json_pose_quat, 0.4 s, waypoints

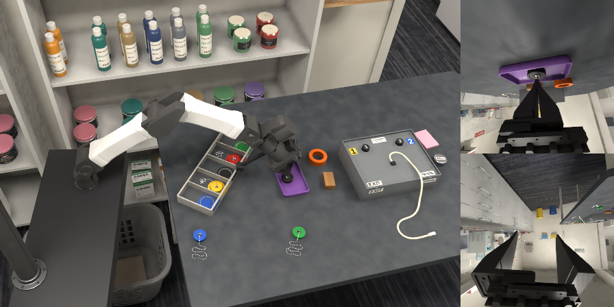R 272 -354 188, 85 5 -52, 2 99 14, 75. L 669 336 39, 67 3 -74, -5 100 0, 0. Camera 415 -623 1254, 5 65 -76, 100 -4 3
{"right": {"position": [0.272, -0.354, 0.188], "rotation": [0.486, 0.045, 0.871, 0.056], "gripper": 0.075}, "left": {"position": [0.669, 0.336, 0.039], "rotation": [0.360, -0.022, 0.933, 0.009], "gripper": 0.000}}

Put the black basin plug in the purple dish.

{"left": {"position": [0.675, 0.335, 0.036], "rotation": [0.381, -0.022, 0.924, 0.010]}}
